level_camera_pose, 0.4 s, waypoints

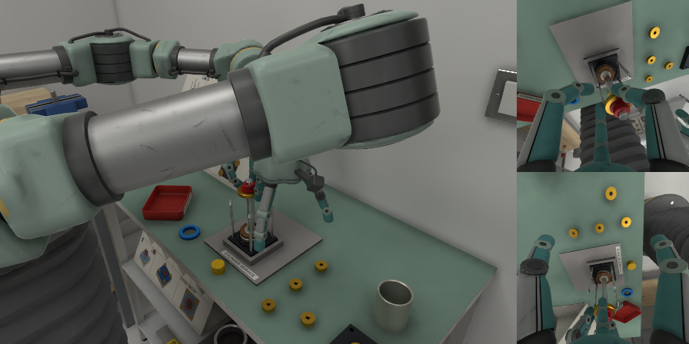R 32 412 546, 0 100 -1, -100 0 -1, 142, tips 0 -83 147, 71 41 147, -72 41 146. L -24 417 676, -1 98 -22, 84 -11 -53, 31, tips 0 23 146, 20 -11 146, -19 -15 146. Base. Camera 566, -1 50 86, 100 3 0
R508603387500600499400500499142t500500500i500500500m500500500 L494604419499598478584489447031t500500500i500500500m500500500 B500500500

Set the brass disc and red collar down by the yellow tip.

R508603387500600499400500500142t500501500m495504497 L494604419498598479584490446030t500499500m498503500 B500501500
